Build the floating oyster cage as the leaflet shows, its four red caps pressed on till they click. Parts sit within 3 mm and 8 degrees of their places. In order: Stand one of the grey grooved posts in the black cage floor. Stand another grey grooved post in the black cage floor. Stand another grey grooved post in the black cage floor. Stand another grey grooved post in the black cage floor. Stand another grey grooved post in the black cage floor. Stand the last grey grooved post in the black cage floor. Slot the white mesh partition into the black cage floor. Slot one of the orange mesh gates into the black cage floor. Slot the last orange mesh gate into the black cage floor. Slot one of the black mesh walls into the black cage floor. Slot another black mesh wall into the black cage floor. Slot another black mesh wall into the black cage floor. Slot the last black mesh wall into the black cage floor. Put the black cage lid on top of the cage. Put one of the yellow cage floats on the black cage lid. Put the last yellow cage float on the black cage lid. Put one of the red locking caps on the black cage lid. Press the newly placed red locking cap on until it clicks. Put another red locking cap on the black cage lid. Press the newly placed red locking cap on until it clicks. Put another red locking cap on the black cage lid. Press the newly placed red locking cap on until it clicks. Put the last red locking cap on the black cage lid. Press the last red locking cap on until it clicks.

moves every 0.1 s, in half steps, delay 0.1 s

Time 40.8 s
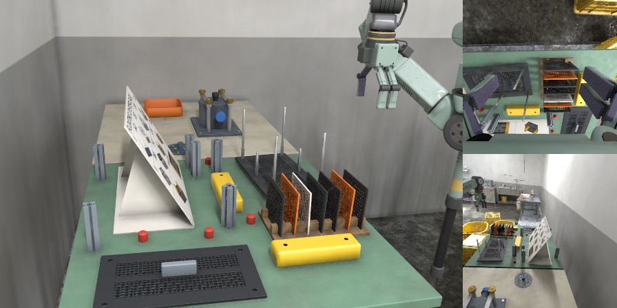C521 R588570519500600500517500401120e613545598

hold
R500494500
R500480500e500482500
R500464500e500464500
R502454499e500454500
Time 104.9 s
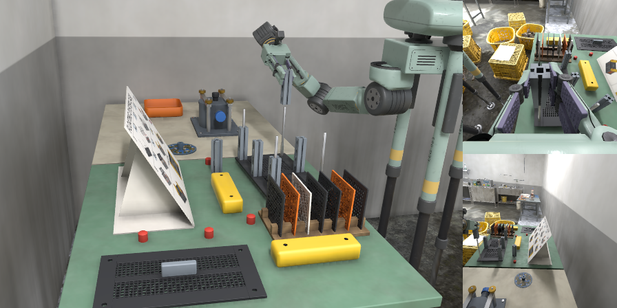C521 R545570602524543413404500474025e592606676

R501512502
R501516502
R500516500
R500522500
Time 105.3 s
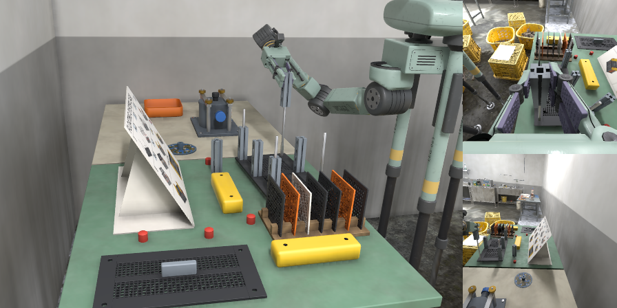C521 R545573602523543413404500474025e593608675

R500530500
R500554500e517534494
R500574500502500499500
R500586500
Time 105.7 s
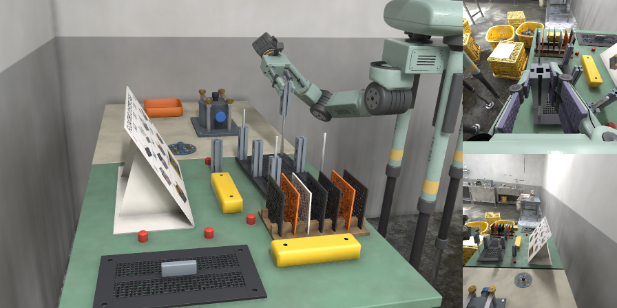C521 R545583602524543413404500474025e596616674

R500586500
R500588500e533552485
R500588500e543532497
R500582500e539526496
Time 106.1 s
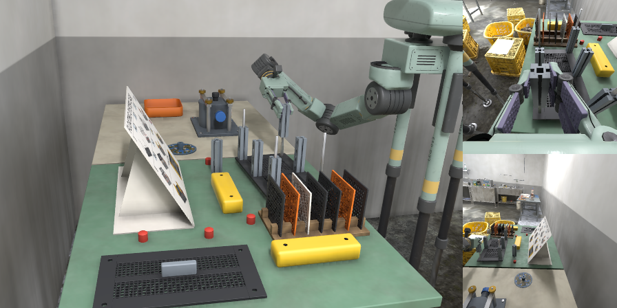C521 R545602602524543413404500474025e603626671

R501578502e535522497
R499554503e526508502
R498532501e517496507
R500512500e508492506
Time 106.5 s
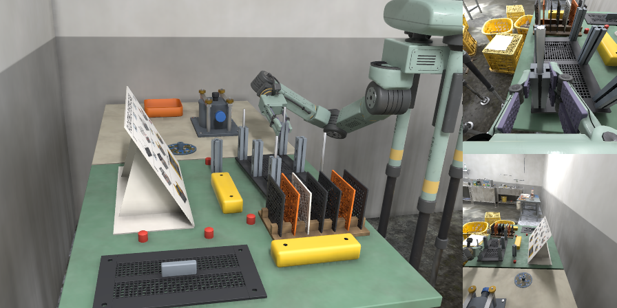C521 R545614602524543413404500474025e609629671

hold
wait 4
R499498503
hold
hold
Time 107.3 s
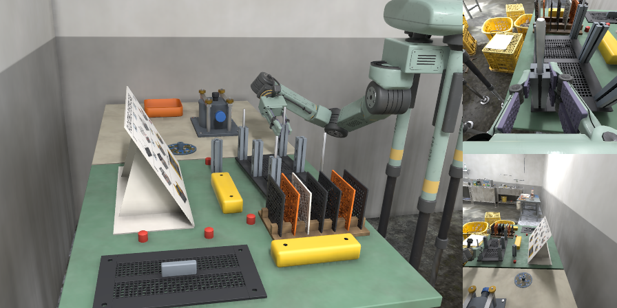C521 R545614602524544413404500474025e609629671

hold
R500500500500500500520
hold
hold
hold
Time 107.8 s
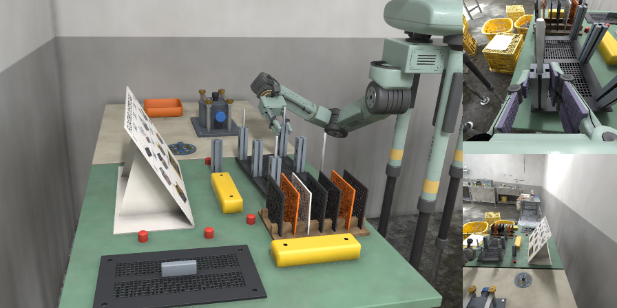C521 R545614602524543413404500474035e609629671

hold
hold
R500494500
R500480500
